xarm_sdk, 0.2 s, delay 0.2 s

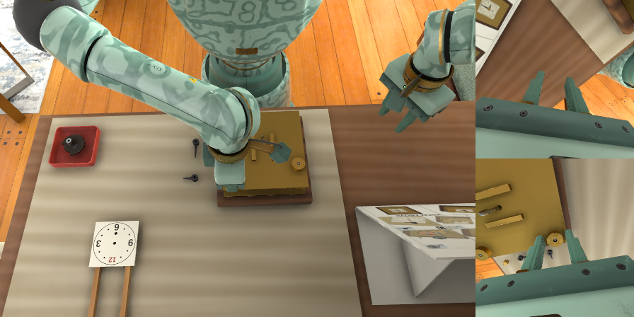R 559 -40 98, 0 -1 -100, 100 0 0, 36. L 458 282 132, 1 -1 -100, -86 -51 0, 36. Base. Camera 818 -17 706, -44 -2 -90, 2 100 -3
right.set_servo_cartesian([558.6, -40.4, 97.9, 179.9, 0.6, 90.0])
right.set_gripper_position(280)
left.set_servo_cartesian([458.3, 281.6, 132.3, -179.8, -0.5, -59.5])
left.set_gripper_position(280)
base.move(0.0, 0.0, 0.0)

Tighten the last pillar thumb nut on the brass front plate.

right.set_servo_cartesian([559.2, -40.2, 98.1, 180.5, 0.0, 144.2])
left.set_servo_cartesian([458.4, 281.6, 132.2, -179.9, -0.5, -59.5])
base.move(0.1, 0.1, 0.0)
